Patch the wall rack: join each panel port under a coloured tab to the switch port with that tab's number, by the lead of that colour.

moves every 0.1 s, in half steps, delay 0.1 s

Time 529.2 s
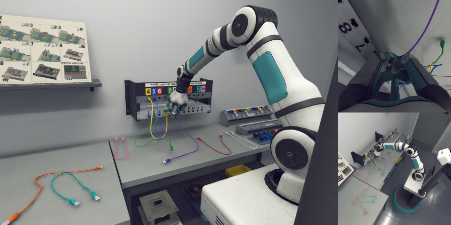C516 R509574489480595522427500432007t500498641i485505614m505513640r491516642l520507589e562477389

R499498506
R499498503
R501498504
R501498504
R502500503
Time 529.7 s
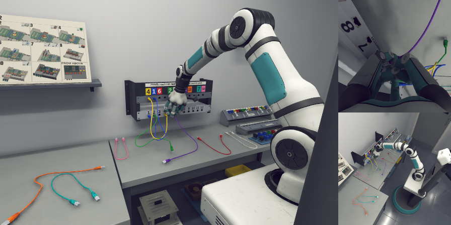C516 R509574491480595522426500432007t500498641i485505614m505513640r491516642l520507589e561478390

R504500502
R504502502
R506502501
R506502501
R506500501
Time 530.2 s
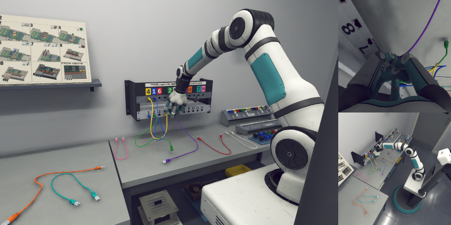C516 R509575492480595522426500432006t500499641i485505614m505513640r491517642l520507589e561478391

R507498500
R508498502
R507500503500502500500
hold
R503498501500504500500
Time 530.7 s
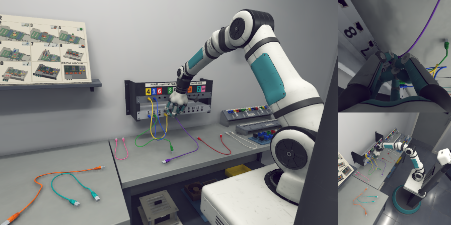C516 R510575492480595522426500433007t500499641i485505614m506512640r492517642l520507589e561478391

R503498501500508500500
R500498500500508500500
R500498500500508500500
R500498500500508500500
R499498498501508502500
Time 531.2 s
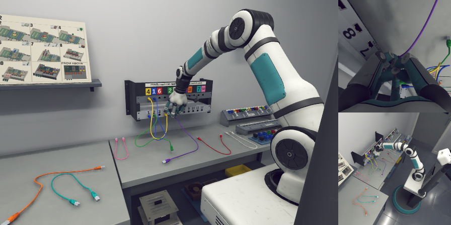C516 R510575492482595524422501437007t500499640i485505614m506512640r492518642l520507589e561478391

R499498498501510502500
R499498498500510500500
R497498499500508500500
R497498499500508500500
R497498499500510500500
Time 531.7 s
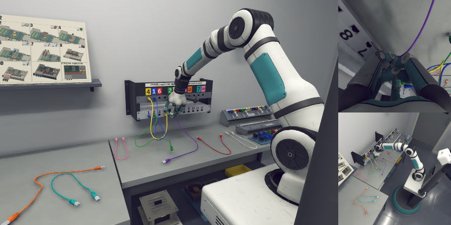C516 R509575492483595525418500443006t500500640i485505614m506512640r492518642l520507589e560478390

R497496499500508500500
R498496501
R498498501501502502500
hold
hold
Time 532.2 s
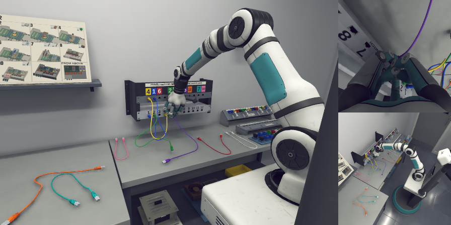C516 R509575491485595526415501447007t500499640i485505614m506512640r492518642l520507589e560478390

hold
R498496501500504500500
R496496501500508500500
R494496502500508500500
R494496502503508501500
R494496502r500488495
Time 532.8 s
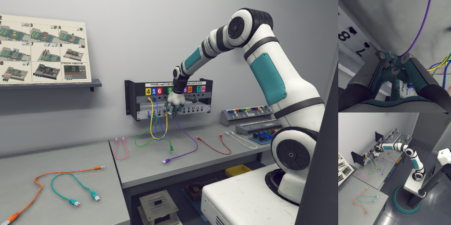C516 R508575491486596526413501451006t500499641i485505614m506512640r492518642l520507589e559478390

R492494503504504502500
hold
R494492502507502503500
R492490503508500504500
R492488503508500504500
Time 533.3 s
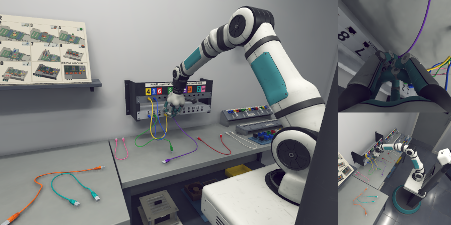C516 R508575491486595529411501454006t500498641i485505614m506512640r492517642l520507589e560477389

R495488503508500504500
R495488503508500504500
R496486505511500505500t500515488
R494486506511500505500
R496486508511500505500
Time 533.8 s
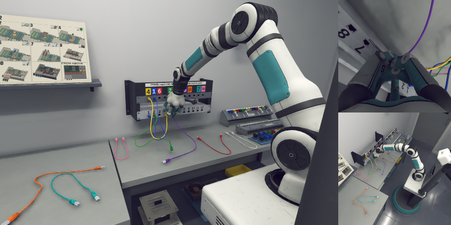C516 R507574491483592535411501454007t500497642i485505614m505512640r490516642l520507589e560476387

R497486507511500505500
hold
hold
hold
hold
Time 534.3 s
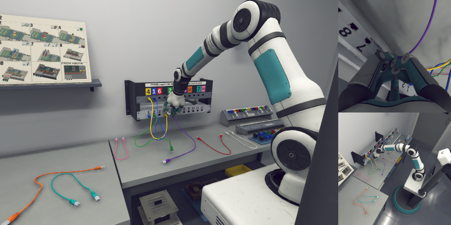C516 R507574491482591538411502454006t500497642i485505614m505512639r490515642l520507589e561475385

hold
hold
hold
hold
hold
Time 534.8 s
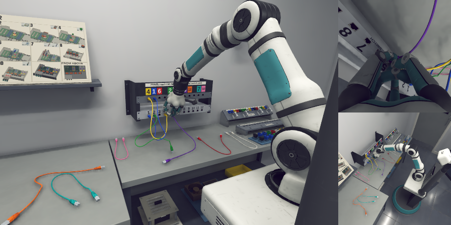C516 R507574491482591538411502454006t500497642i485505614m505511639r490515642l520507589e561475385

R497486509
hold
hold
hold
hold
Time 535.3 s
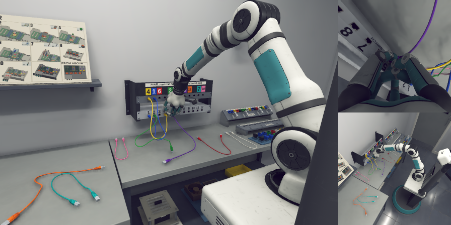C516 R507574491482591538411502454006t500497642i485505614m505511639r490515642l520507589e561475385

hold
hold
hold
R496488508507500503500
R494488509
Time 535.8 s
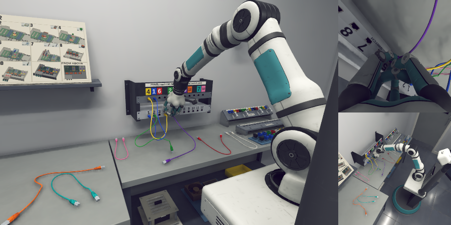C516 R507574491482591538411502454006t500497642i485505614m505511639r490515642l520507589e561475385

R493486512
R493486514506498506500
R491486516508498504500
R491490516508500504500
R490494514
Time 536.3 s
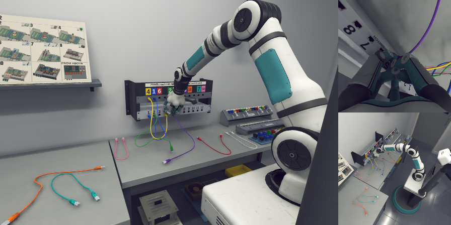C516 R506573493481589540411502454007t500496642i485505614m506511639r490515642l520507589e561475385

R492492513507500503500
R491492516
R489492519507500503500r501490495
Rt500513490r501489495
R489492519505498504500m495491494
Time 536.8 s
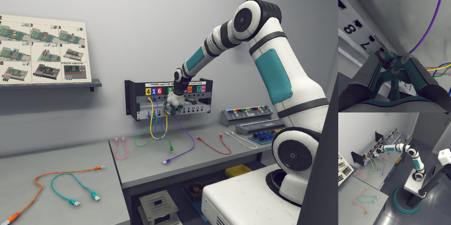C516 R506573493481589542411502455007t500496642i485505614m506511639r491515642l520507589e561475385

hold
hold
hold
hold
R491492516
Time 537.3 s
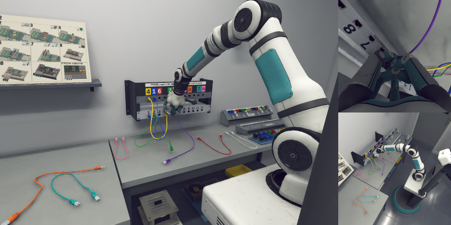C516 R506573493480589542411502454006t500497642i485505614m506511639r490515642l520507589e561475385

R493492512504500502500
R497494507
R499494503
R502494499501500502500
R505496497t500512491
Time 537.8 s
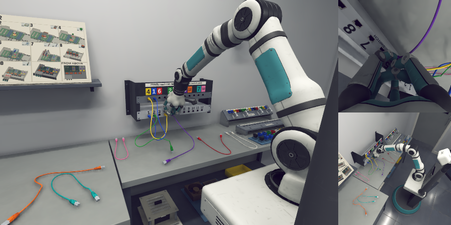C516 R506573493480588542411502454006t500496642i485505614m506511639r490515642l520507589e561474384

R507496493
R509498489500500500500t500511492r501489495
hold
Rt500510493r503488494
Rr504488493
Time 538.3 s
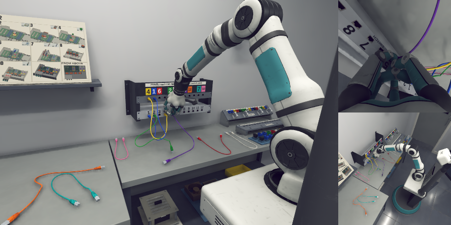C516 R507573492480588542411502454006t500497642i485505614m504511639r488515643l520507589e562473383

hold
hold
Rt500490501m504505500r506496500
Rt500489503m507505502r507497500
Rt500489503m509507504r508498500
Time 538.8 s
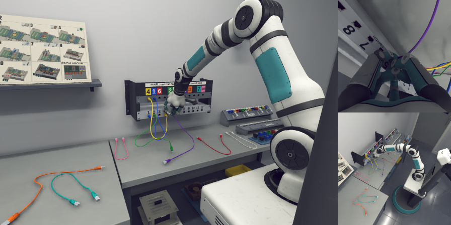C516 R507573492480588542411502454006t500496642i485505614m504511639r488514644l520507589e562473383

Rt500489502m505505505r507497500
Rt500488502m500500503r504495500
R502498499t500492501m498499502r500493500
Rt500497499r494494501
Rt500500499r490496502
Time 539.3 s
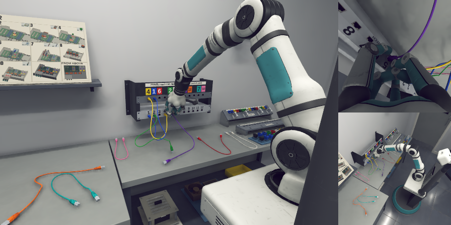C516 R507573491480588542411501454020t500477646i485505614m510516644r496511645l520507589e562473383

Rr487500503
Rt500499501r485502503
Rt500498502r487501501
Rr488500500
R502496503r489501500
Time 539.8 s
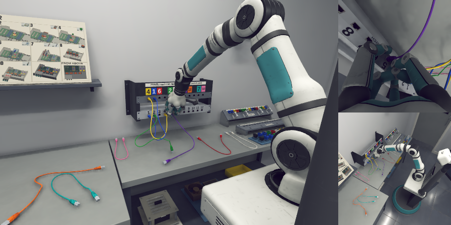C516 R507573491480589542411501454022t500477645i485505614m509516644r490512647l520507589e562473383

R504486499500500500500r490501501
R507476493499500498500r491501502
R509470489497500499500r494499503
R512472485497500499500t500501500m500499501r503500502
R523466477496502498500t500502499r508500500
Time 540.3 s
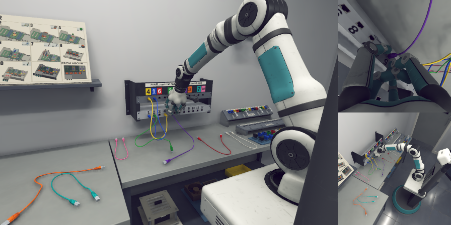C516 R508569490481589540411502454027t500476647i485505614m509516644r482514647l520507589e563472381

R535460466495502496500t500502498m500498501
R548454460493502497500t500502498m500498501r505499498
R555454456494502499500
R557454456494502499500m500499501
R557454456493502497500
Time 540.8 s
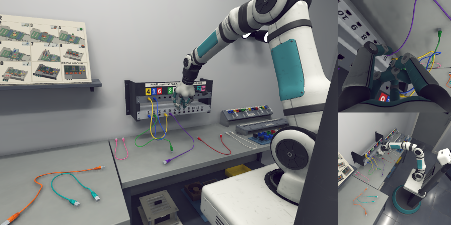C516 R519558480483591537410501456020t500478644i485505614m510514646r490513647l520507589e570466371

R557454456493502497500
R559454455493502497500
R559454455493502497500
R557454456493502497500
R556456455492502498500
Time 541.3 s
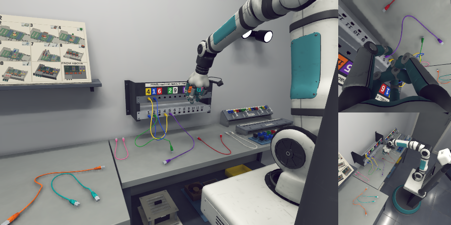C516 R534546468486594532410501457020t500478644i485505614m510513647r490513647l520507589e578462357

R554458459493502497500
R535474474496502498500
hold
R502498499
hold
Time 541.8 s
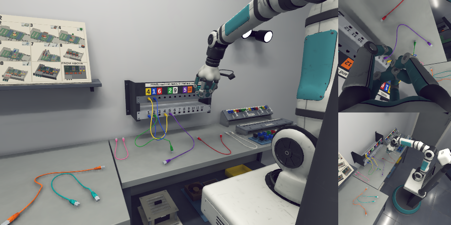C516 R543540461487595529409500458020t500478644i485505614m510513647r490513647l520507589e581461348

R504502499t500509495i512496516m495493489r505493489l489496530
R519524504498500497500t500511489i567478539m497495487r503496487l438479563
R537546509496500493500t500506489i624460513m500499488r500500488l375459543
R545558513497502492500t500496495m504507497r496505496l382461520
R543562514497502492500t500494497m504505497r496506497
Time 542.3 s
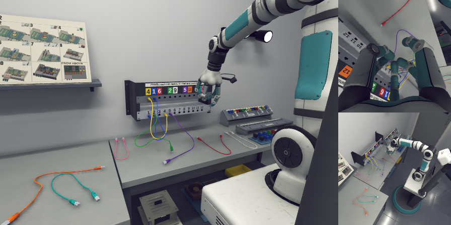C516 R547545462490596527409502458009t500487636i539486653m507510636r493510636l477492647e581461350

R535566515496500493500m503505499
R528570520497500495500i510497492l489497492
R520574525495500496500t500499499i504499497l492498493
R512576528495500496500i503499498l493498493
R509576530496500498500l494498495
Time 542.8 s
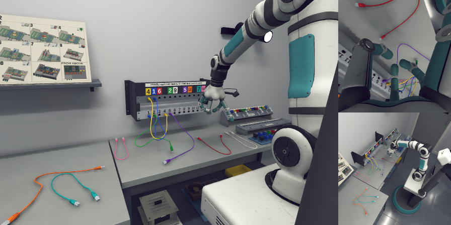C516 R555565468495597523409505459022t500481633i612463629m511515633r489515633l392465633e579463361

R506570527496502498500
R504542517497502499500
hold
R503498498
hold
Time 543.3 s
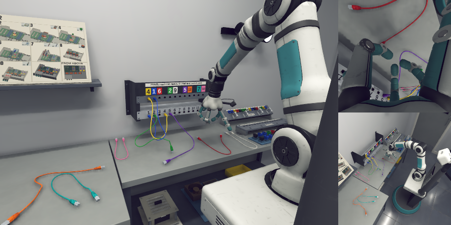C516 R556577473496598520409505459022t500481633i613463629m511515633r489516633l388464630e577466373

Ri503499497l496498495
Ri494502505l504501504
Ri490503508l516505512
Ri489504509l514505511
Ri489504508l518506512
Ri490503506l519506510
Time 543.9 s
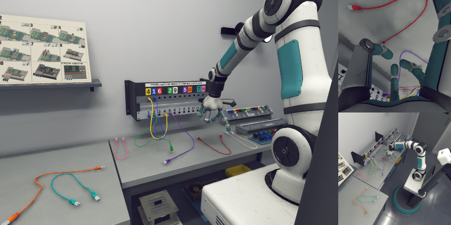C516 R556577473496598520409505459022t500481633i605466635m511515633r489516633l401468641e577466373

Rl519506509
Rl520507508
Rl521507506
Rl521507505
Rl521507503
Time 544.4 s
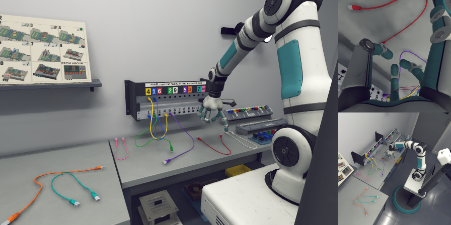C516 R556577473496598520409505459022t500481633i596469641m511515633r489516633l431478655e577466373

Rl521507502
Rl521507500
Ri494502504l521507499
Ri488504505l521507497
Ri480507508l521507496
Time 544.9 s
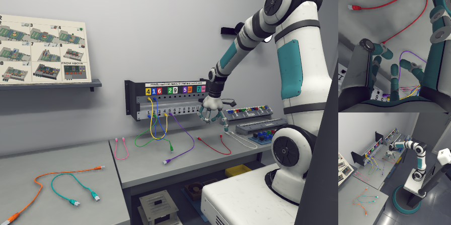C516 R556577473496598520409505459022t500481633i595469642m511515633r489516633l462488658e577466373

Ri480507507l521507494
Ri480507505l520506493
Ri480507504l520506491
Ri479507502l518506491
Ri479506501l513504492
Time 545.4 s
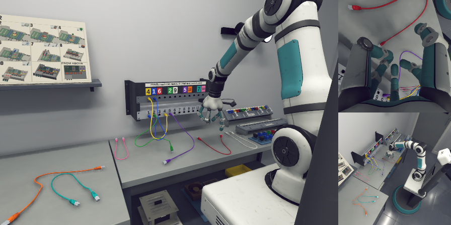C516 R556577473496598520409505459022t500481633i567479651m511515633r489516633l493497649e577466373

Ri480506499l509503493
Ri480506498l506502495
Ri480507496l505502495
Ri481506495l505502495
Ri481506494l504501495
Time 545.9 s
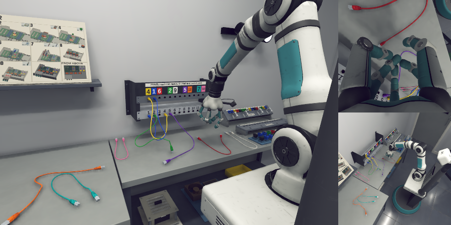C516 R556577473496598520409505459022t500481633i540487651m511515633r489516633l507502640e577466373

R498500501i482506492l504501495
R486514515i483506491l504502495
R472528526499498503500i483506490l504502494
R465536534498498504500i484506489l504501494
R464536536499500506500i485507489l504500494
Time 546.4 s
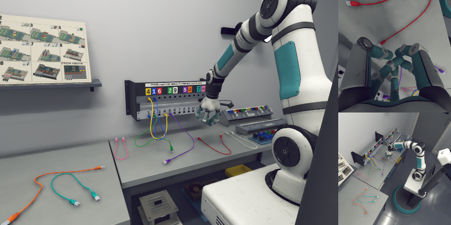C516 R553580476496598520409504459023t500481633i514494642m511517633r489516633l512505634e575468377

R466536535i486508488l504500494
R465536534501500504500i487507487l503500494
R463536535i487507487l502499495
R466532532501498504500i488506486l501499495
R482520520i488506486l501498495
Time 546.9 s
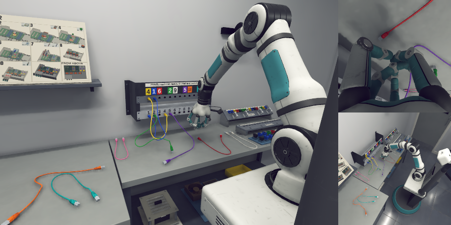C516 R544590485492598519409501458023t500481632i500498632m511517633r489516633l519508622e570476390

Ri488505486l501498495
R502498499i488505486l500498495
Ri488505485l500498495
Ri489505485l499498495
Ri489505485l499498495
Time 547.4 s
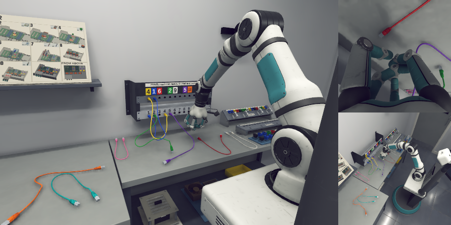C516 R540594488491598519409500458022t500481632i493501626m511516633r489516633l522509607e569478393

Ri490504485l498498496
Ri491504486l498498496
Ri493503487l498498496
Rl498498498
R504500499
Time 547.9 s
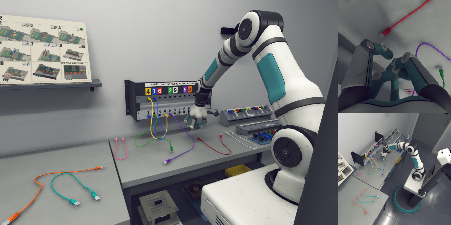C516 R540594488491598519409500458022t500481633i487503617m511516633r489516633l522508594e569478393

R513514505500502500500
R525532512500504500500
R531542518500506500500
R533542516
R527536515500504500500
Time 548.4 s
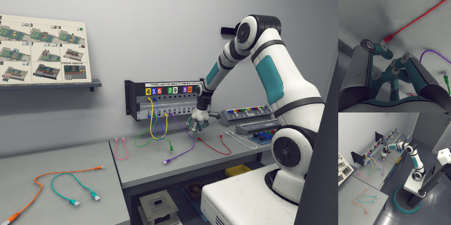C516 R544600491492598519408500460022t500481633i486504615m511516633r489516633l521508590e570481397

R521534513
R511532509
R504528509
R502522506
R499516503
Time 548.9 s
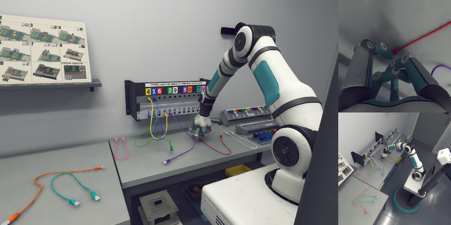C516 R548609495492598519408500462022t500481633i486504615m511516633r489516633l521508590e570486403

R500512500
R502510499
R502510499
R501508497
R501504497
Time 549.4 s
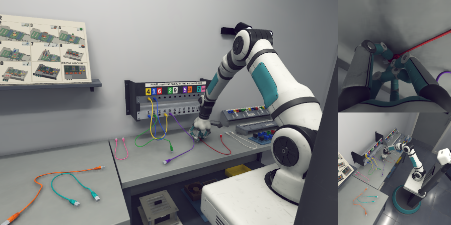C516 R548613495492598519408500462022t500481633i486504615m511516633r489516633l521508590e570488405

hold
hold
Rt500509502m495493501r505493501
Rt500514503
Rt500520494m495493501r505493501
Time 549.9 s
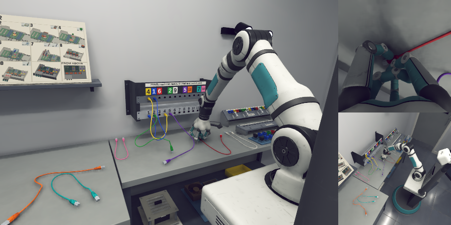C516 R548614495492598519408500462015t500485634i486504615m509513634r490513634l521508590e570488405

Rt500523484m495493500r506492499
Rt500524481m494491496r504491498
Rt500524480m494490495r503488497
Rt500524480m494489494r502486495
Rt500524480
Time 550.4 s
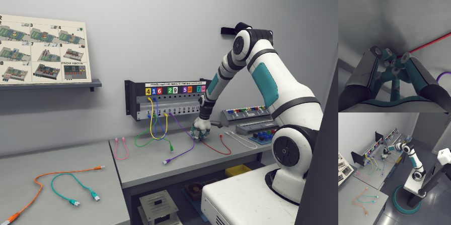C516 R549613495492598519408500462008t500493638i486504615m506510636r493515639l521508590e570488405

Rt500524480m494489493
Rt500524479
hold
hold
R495506496500502500500
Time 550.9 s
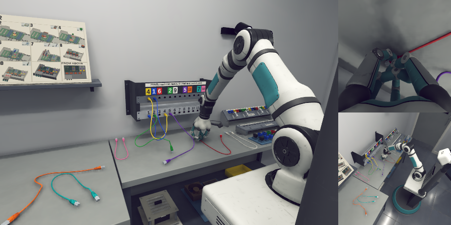C516 R549612495492598519408500462007t500495640i486504615m506511638r494516640l521508590e570488405

R494500494t500519484
R497492492
R502484492
R503476493t500519483
R503474493
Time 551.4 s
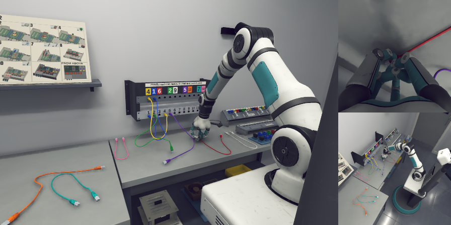C516 R548611494492598519407500463007t500494640i486504615m506510638r494516641l521508590e570487404

hold
hold
R502498499
hold
hold
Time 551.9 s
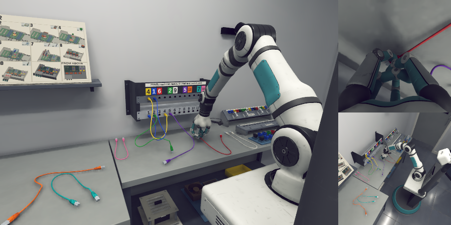C516 R548608494492598519407500463006t500496639i486504615m506510638r493516641l521508590e570485402

hold
R494464485500494500500
R486428473500486500500
R479410466501484502500
R476412468504486502500
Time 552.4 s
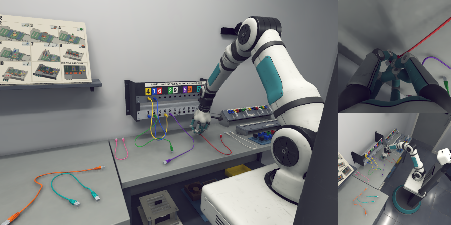C516 R546598490491598519410500457006t500495639i486504615m506510638r493516641l521508590e571481397

R464416471507486503500
R450420473508488504500
R437426475512490507500
R432430478513492508500
R432440486513494508500
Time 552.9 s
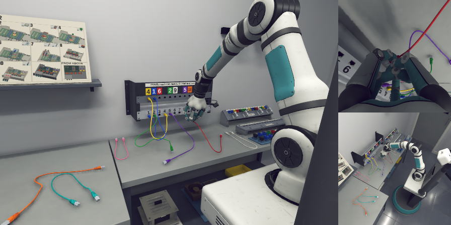C516 R535579484486596525415501448006t500496639i486504615m506510638r493516641l521508590e571471382

R438452494510494508500
R453478510506496506500
R468502524505498504500
R480518531
R487518531
